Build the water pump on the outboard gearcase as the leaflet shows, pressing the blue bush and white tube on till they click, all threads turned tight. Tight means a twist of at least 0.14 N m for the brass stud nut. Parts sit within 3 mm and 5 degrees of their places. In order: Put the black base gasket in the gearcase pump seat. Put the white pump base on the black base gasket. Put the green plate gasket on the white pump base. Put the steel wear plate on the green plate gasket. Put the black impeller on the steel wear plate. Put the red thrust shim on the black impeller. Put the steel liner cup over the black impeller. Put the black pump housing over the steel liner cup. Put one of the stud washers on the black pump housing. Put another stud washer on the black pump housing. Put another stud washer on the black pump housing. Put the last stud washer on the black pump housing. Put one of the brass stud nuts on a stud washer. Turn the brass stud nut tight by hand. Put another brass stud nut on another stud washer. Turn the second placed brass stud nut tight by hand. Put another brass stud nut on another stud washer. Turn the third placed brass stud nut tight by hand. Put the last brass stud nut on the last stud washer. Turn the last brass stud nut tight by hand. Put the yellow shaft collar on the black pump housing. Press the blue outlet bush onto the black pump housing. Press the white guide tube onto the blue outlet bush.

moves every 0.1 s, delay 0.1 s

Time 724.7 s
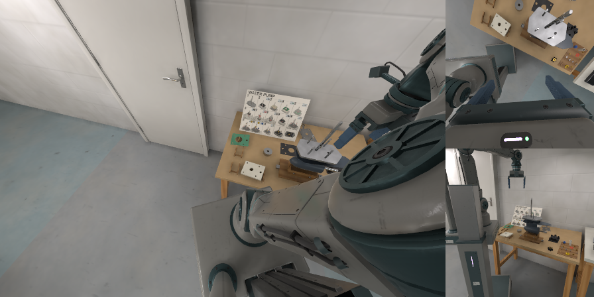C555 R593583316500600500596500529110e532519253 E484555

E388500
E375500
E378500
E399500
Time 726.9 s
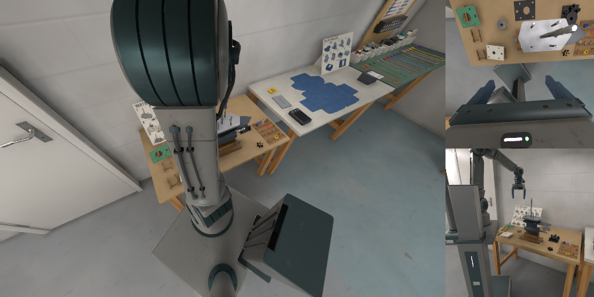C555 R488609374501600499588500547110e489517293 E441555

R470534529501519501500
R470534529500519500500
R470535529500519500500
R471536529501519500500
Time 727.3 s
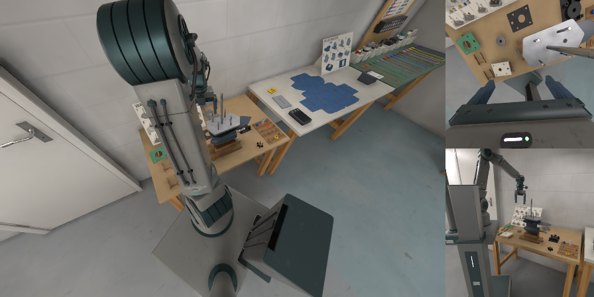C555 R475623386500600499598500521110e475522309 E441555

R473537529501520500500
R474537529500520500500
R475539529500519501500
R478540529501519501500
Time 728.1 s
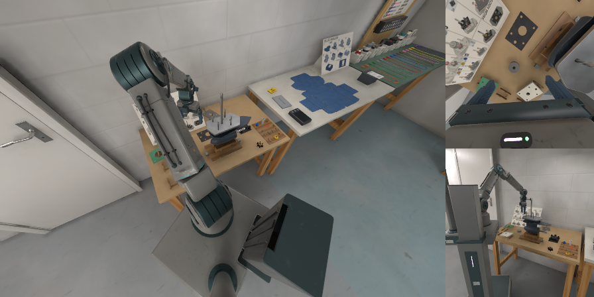C555 R455657410500600500593499464110e451547339 E441555

R498548525501519500500
R503549522501519501500
R506549520501519501500
R508549519501519500500
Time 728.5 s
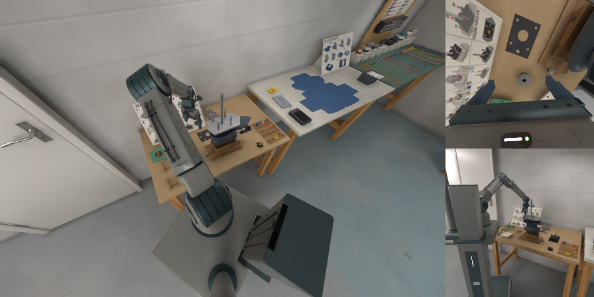C555 R453677421500600499580499439110e447565351 E441555

R508550518500519500500e499546521
R507551513500517500500e499546518
R505549509501515500500
R502539504501509500500
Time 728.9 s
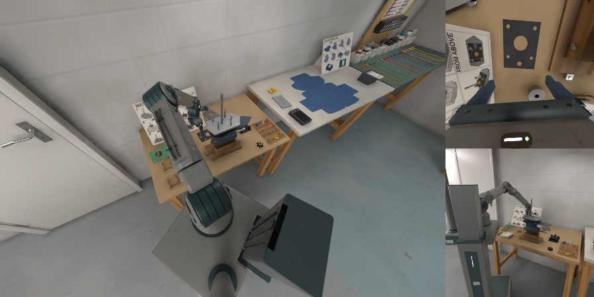C555 R456699428500600499560499420110e446585360 E441555

R500527501
R500513500
R501504500
hold
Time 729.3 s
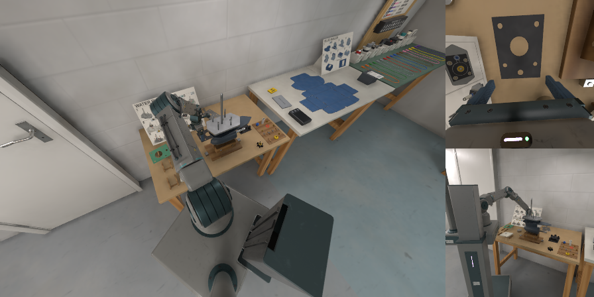C555 R456711429500600500554500416110e447594363 E441555

R500500500500500500500
hold
R501503500500501500500
R502506500500502500500
R503510500500503500500
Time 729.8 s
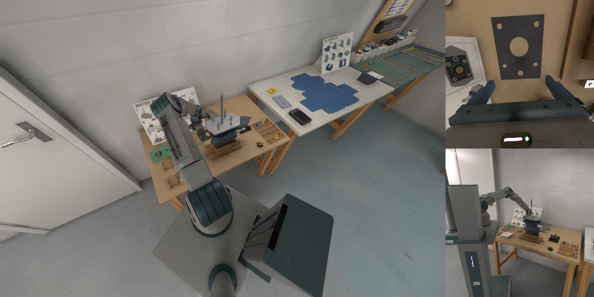C555 R457712429500600500553500415110e447595364 E441555

R503512500500503500500
R502513500500502500500
R501511500
R500508500
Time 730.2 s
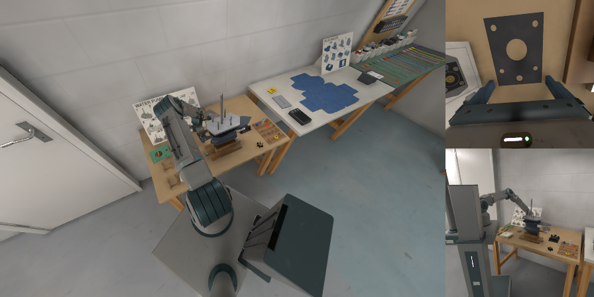C555 R458717429500600500550500413110e448599365 E441555

R500505500
hold
hold
R500504500500500500487
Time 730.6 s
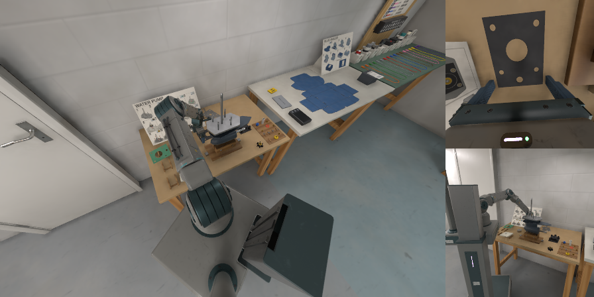C555 R458718429500600500550500413110e448600365 E441555

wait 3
R500504499500500500496
hold
hold
R500495499
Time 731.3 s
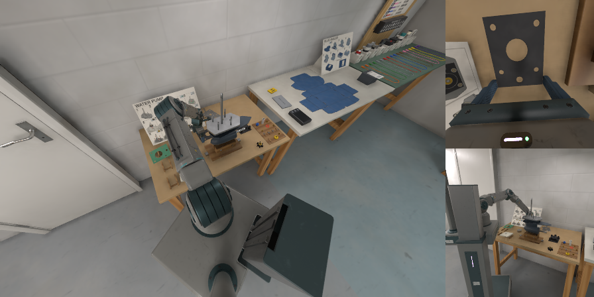C555 R458718430501600500550500413099e447600365 E441555

R500485499
R500475500500496500500
R501470499500491500500
R503469499500486500500
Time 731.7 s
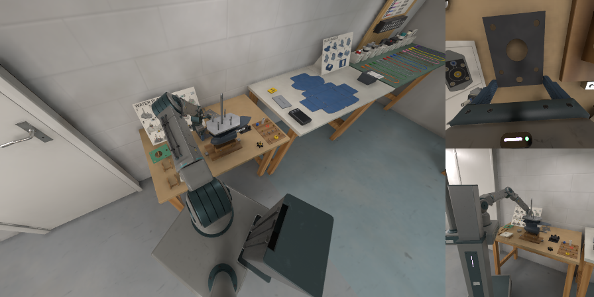C555 R458711429500600500553500415099e447595364 E441555

R505469498499483500500
R506470497499481500500
R506470497500481500500
R508470497500482500500
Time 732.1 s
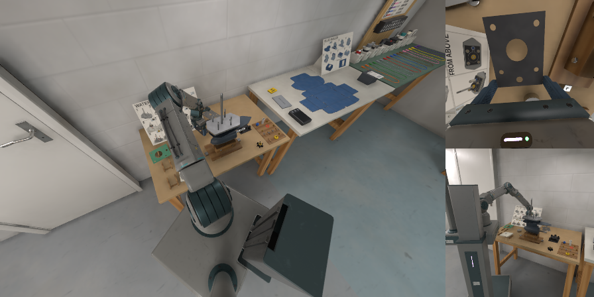C555 R460698428500600500573500431099e449584362 E441555

R509470497500482500500
R509471497500481500500
R508471496500481500500
R508470496500481500500e506478491
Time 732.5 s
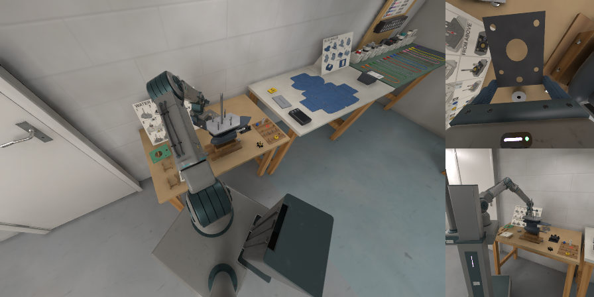C555 R463686427500600500589500454099e453573359 E441555

R509470496500481500500e507479491
R508471497499481500500
R508471497499482500500
R508470498500482500500
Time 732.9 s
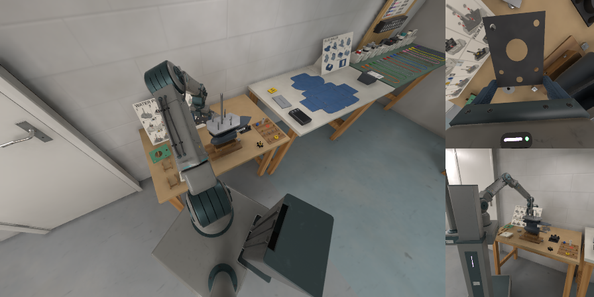C555 R467673425500600500598500480099e457563356 E441555

R508470498500481500500
R508470497500481500500
R507471498500481500500
R507470498500482500500
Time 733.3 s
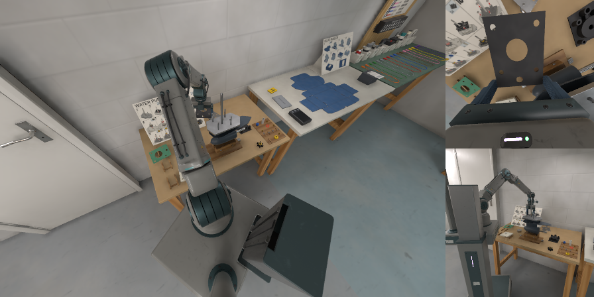C555 R470660424500600500600500508099e462555351 E441555

R507470498500482500500
R507470499500481500500
R506470499500481500500
R506470500500481500500
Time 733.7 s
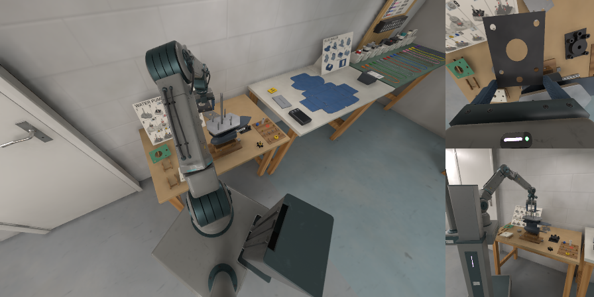C555 R473648424500600500594500535099e467548347 E441555

R506470500500482500500
R505470500500482500500
R505470500500481500500
R506470500500481500500
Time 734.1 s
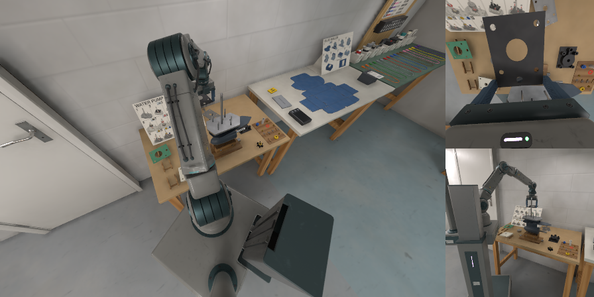C555 R475635424500600500581500559099e471542343 E441555

R506469500500481500500
R506470500500481500500
R506470500500481500500
R509471499500482500500
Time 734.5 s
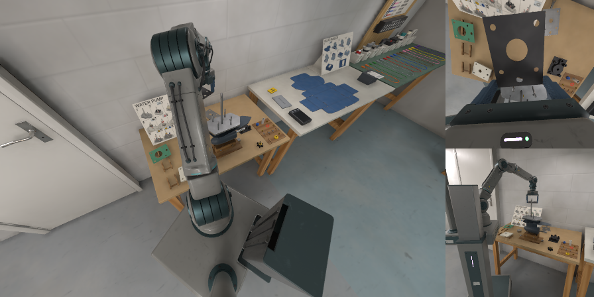C555 R478622424500600500561500579099e476538340 E441555

R510471499500482500500
R512472498500481500500
R514473497500481500500
R516474496500481500500
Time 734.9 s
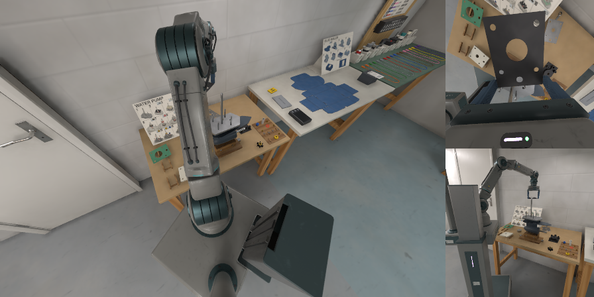C555 R482610423500600500537500593099e480536337 E441555

R519476495500482500500
R521479493500482500500
R523482492500481500500
R525485491500481500500
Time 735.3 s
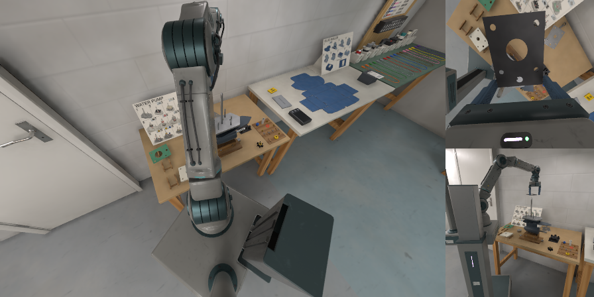C555 R491600421500600500511500599099e485533334 E441555

R526488491500482500500
R527491491500482500500
R528492490500481500500
R529494490500481500500
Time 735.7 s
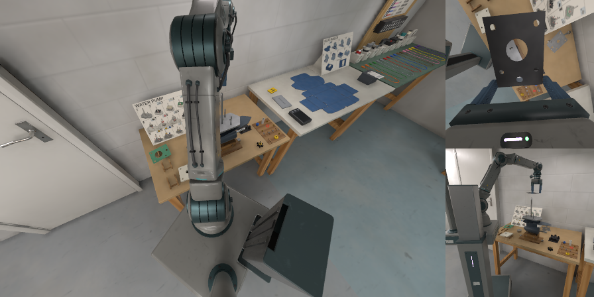C555 R502596417500600500483500599099e490530330 E441555

R528497490500481500500
R522507492500482500500
R515516494500484500500
R507519497500490500500
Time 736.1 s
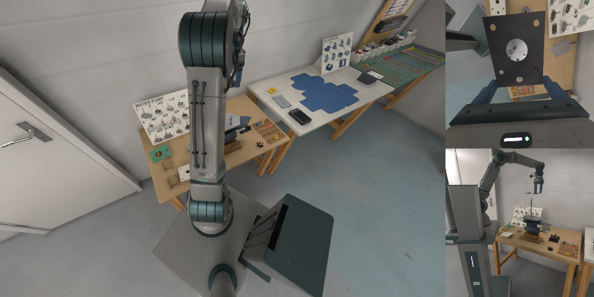C555 R512596413500600500457500590099e494529328 E441555

R502515499500495500500
R500508500
R500503500
hold
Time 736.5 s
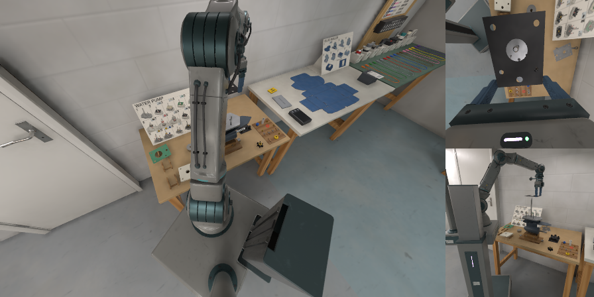C555 R514602413500600500451500587099e496529328 E441555

hold
R500502499
R501505498
R502508498
R501511499
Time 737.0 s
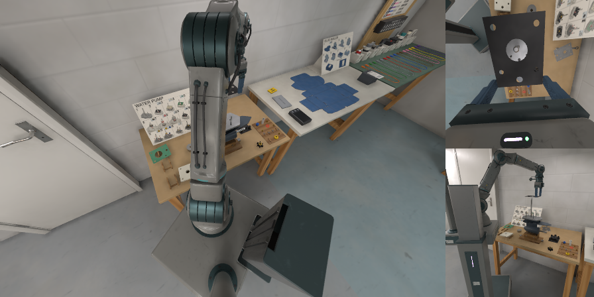C555 R514603412500600500451500587099e496529328 E441555

R500521500
R499531500
R500541500
R500546500
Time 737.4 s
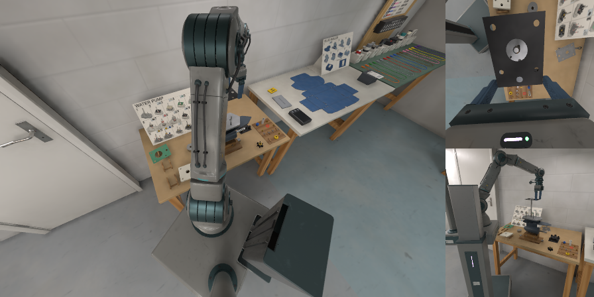C555 R514611412500600500451500587099e496530329 E441555

R500547500
R500544500
R500534500
R500524500
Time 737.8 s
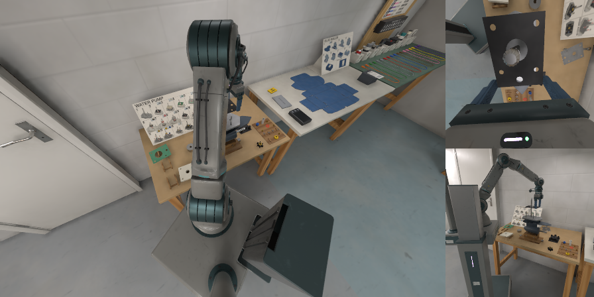C555 R514631412500600500451500587099e496534335 E441555

R500514500
R500507500
R500502500
hold
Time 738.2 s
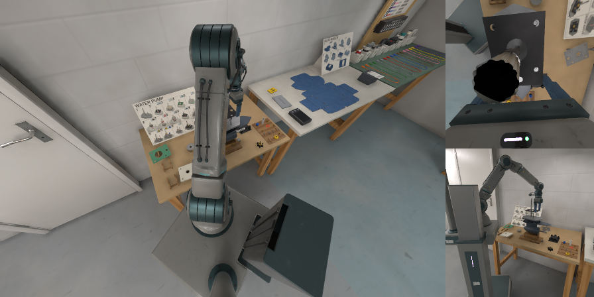C555 R514638412500600500451500587099e497536338 E441555

R500500500500501500500
hold
hold
hold
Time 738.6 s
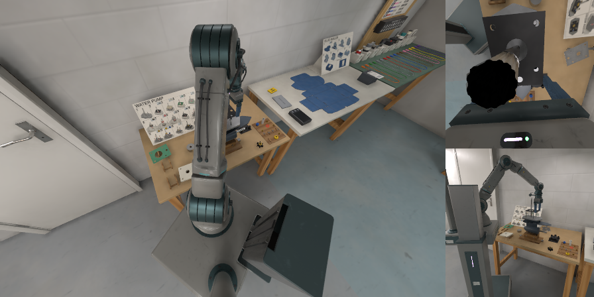C555 R514638412500600500452500588099e497536338 E441555

R500501499
R500503499
R499503499
R499503500
R500502500
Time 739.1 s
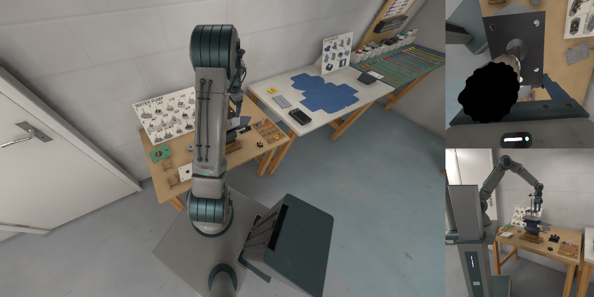C555 R514639412500600500452500588099e497536338 E441555

R500502500
R500503500
R500504500
hold
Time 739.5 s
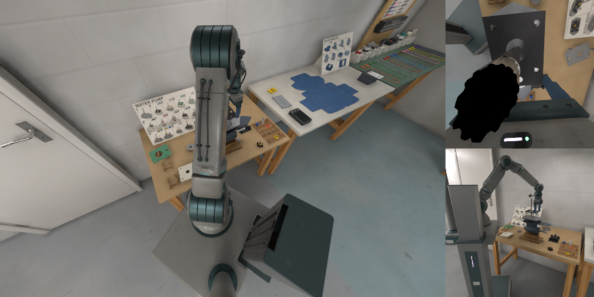C555 R514641412500600500452500588099e497536339 E441555

hold
hold
R500511500
R500522500e498507510
R500528500
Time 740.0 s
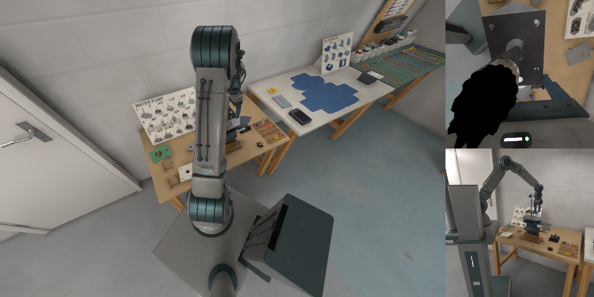C555 R514642412500600500452500588099e497537340 E441555

R500526500
R500520499
R500514499
R500508500
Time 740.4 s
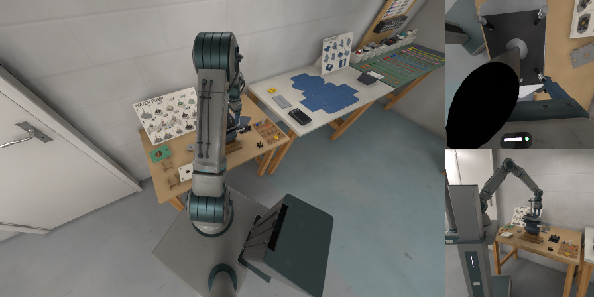C555 R514653412500600500452500588099e497541344 E441555

R500505500
hold
hold
R500500500500499500511
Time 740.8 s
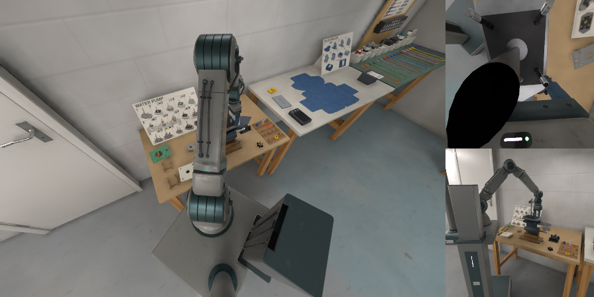C555 R514656412500600500452500588099e497542346 E441555

hold
hold
hold
R501499500
R506494503
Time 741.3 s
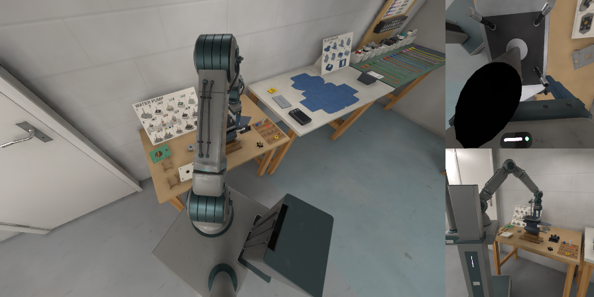C555 R514656412500600500451500587110e497542346 E441555

R512488506
R519481511
R523476514500501500500
R523470509500506501500
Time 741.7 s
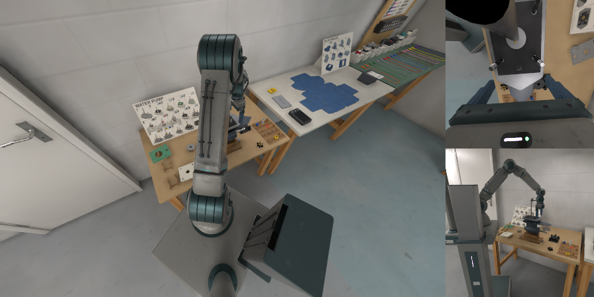C555 R520650416500600500451500587110e499542345 E441555

R520465502500512501500
R516460497500516501500
R512460495499518502500
R511460494499519502500
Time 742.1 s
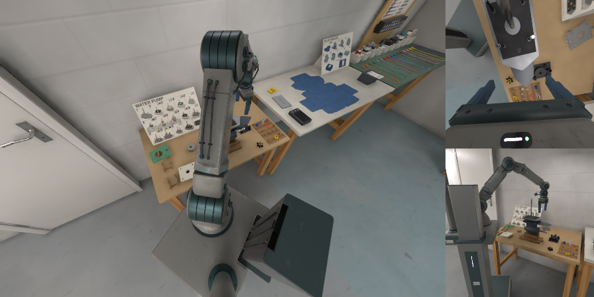C555 R528634416499600500468500595110e502539342 E441555

R511460492499519502500
R507459490500519502500
R503460488500519502500
R496463484500519502500
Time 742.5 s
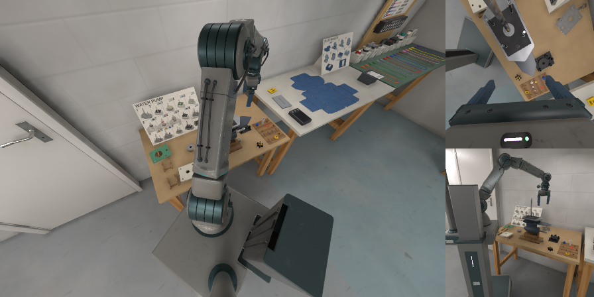C555 R531618413495600500496499600110e502534336 E441555

R489466481500519502500
R481471478500519502500
R474477476500519502500
R470484475500519502500
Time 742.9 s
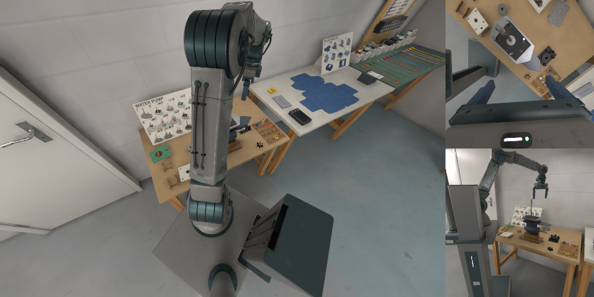C555 R526604404493600503524499597110e498528325 E441555

R468489475500519502500
R466493476500519502500
R465495477501519502500
R465498477501519502500
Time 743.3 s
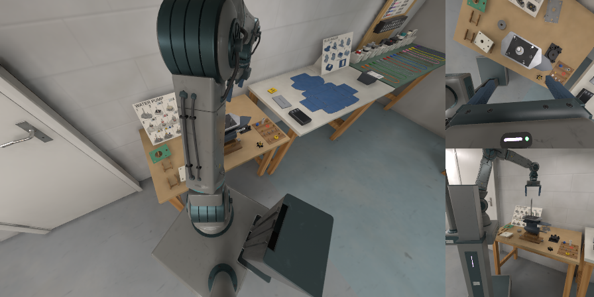C555 R512600394491599506550499587110e493521310 E441555

R465501477501519502500
R464505478501519502500
R464509479501519502500
R466513479501519501500
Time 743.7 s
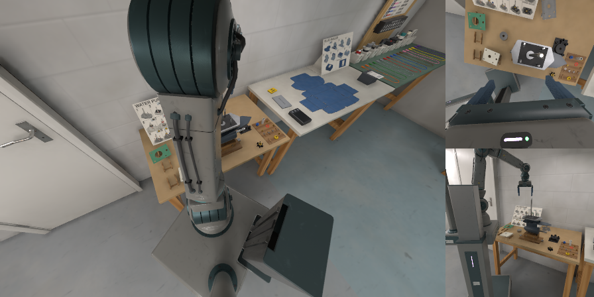C555 R497601385491599511572499569110e491518296 E441555

R468517481501519501500
R469520482501519502500
R470522483502519502500
R471525484502520501500
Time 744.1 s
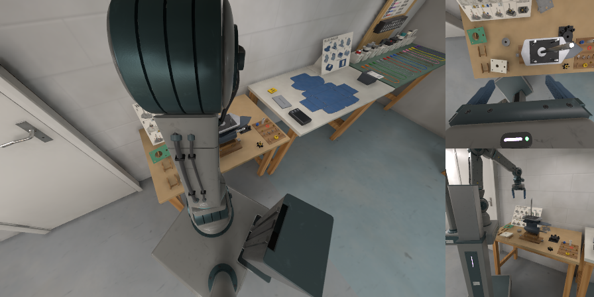C555 R484608376492599515588500547110e492516287 E441555

R472527484502520501500
R474530486501519501500
R476531487502519501500
R477532488502519500500
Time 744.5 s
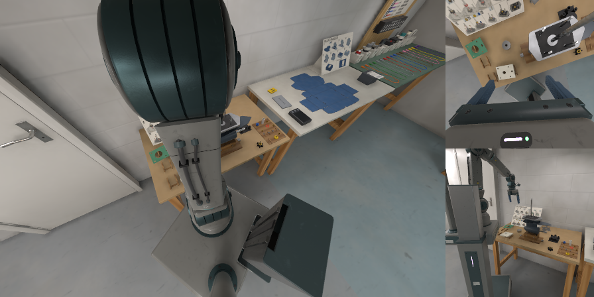C555 R472620370496598519598500520110e491516285 E441555

R477533488502519500500
R478534489502520500500
R480535490502520500500
R481535490502519500500
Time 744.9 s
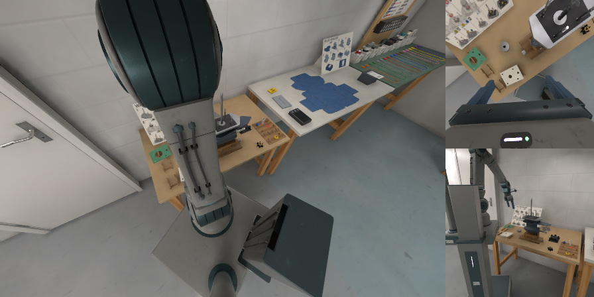C555 R463635365503597523600499492110e487517291 E441555

R482536491502519500500
R482537491502520500500
R483537491502520500500
R483537491502520500500
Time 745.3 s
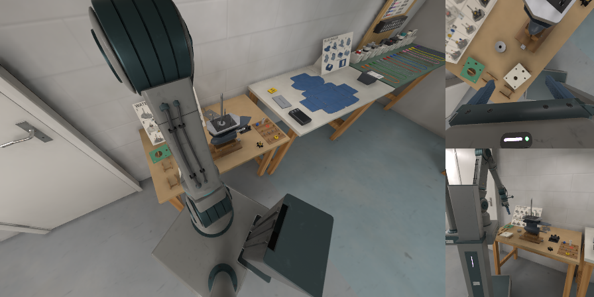C555 R455650361510597524594499465110e477520303 E441555

R483537491502520500500
R483537491502520499500
R483537491502520499500
R484537491502519499500
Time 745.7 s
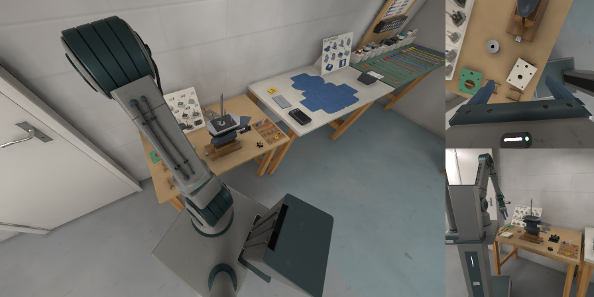C555 R448666357517596522580500440110e458528312 E441555

R484537491502519499500
R484537491501519499500
R484537491501519498500
R485538491501519498500
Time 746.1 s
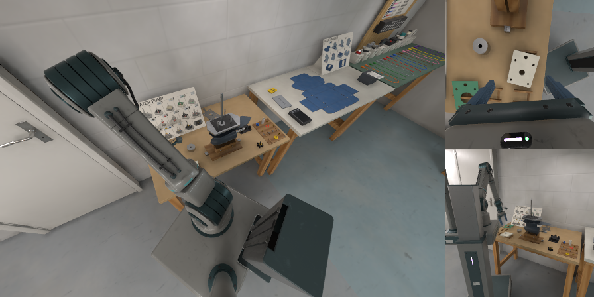C555 R441682354525595518560500420110e437541315 E441555

R485539491501519499500
R488540493501518499500e475537513
R493539495501515499500
R497533497500508499500
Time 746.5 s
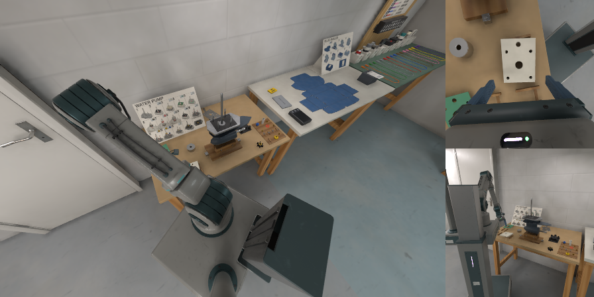C555 R436698350532594512536500407110e423556319 E441555

R499525499500503500500
R500514500
hold
hold
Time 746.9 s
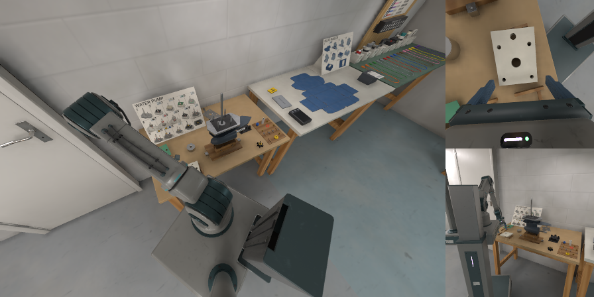C555 R435707350533594511531500405110e418567322 E441555

hold
hold
R500503501500499501500
R501506502499499502500
R501510503499499504500
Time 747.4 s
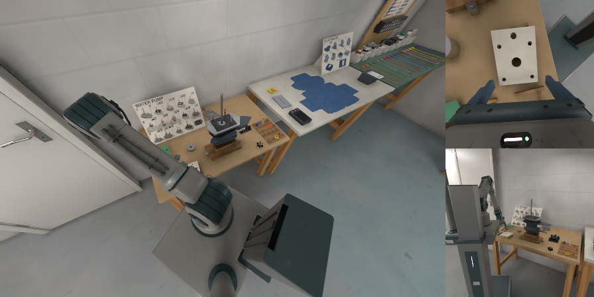C555 R435708350532594511532500405110e417567322 E441555

R501513504499499504500
R501513503500499503500
R500512501
R500510500
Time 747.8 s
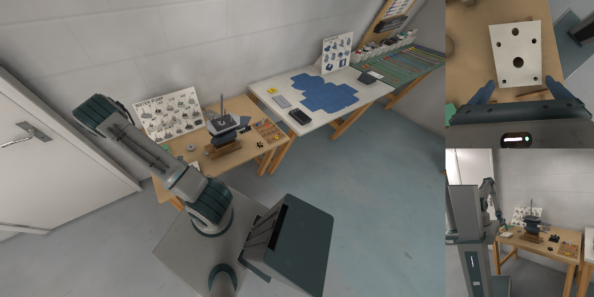C555 R435713351527596510533501406110e418571326 E441555

R500509500
R500507500
R500504500
hold
